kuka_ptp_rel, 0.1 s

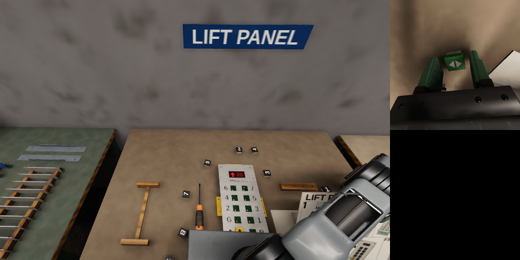R joints 57 69 55 0 56 -1, 391 -508 31, 0 0 -100, -83 -55 0, 46. Torso joints 579. Base. Camera 21 170 758, 70 3 -72, 4 -100 0

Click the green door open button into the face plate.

PTP_REL {A1 -0.05, A2 0.42, A3 -0.76, A4 -0.09, A5 0.64, A6 0.21}
